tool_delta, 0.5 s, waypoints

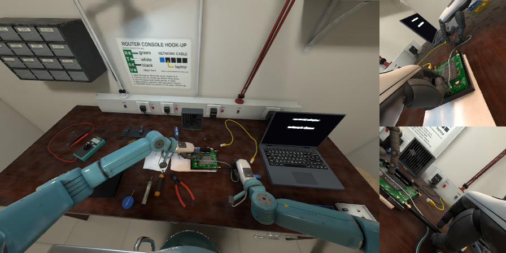R 218 572 271, 3 88 47, 3 -47 88, 5, tips 15 33 124, 16 61 125, 7 44 74. L -3 579 327, 14 99 4, -94 15 -30, 0, tips 33 -78 95, 29 -109 122, 5 -40 64. Base. Head 3 47. Camera 1343, 0 73 69, 100 0 0

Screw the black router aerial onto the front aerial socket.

R499500501501500499495t500506500i501494500m500500500 L500501502499500500500t501500500i499502501m500500500 B500500500 E499500
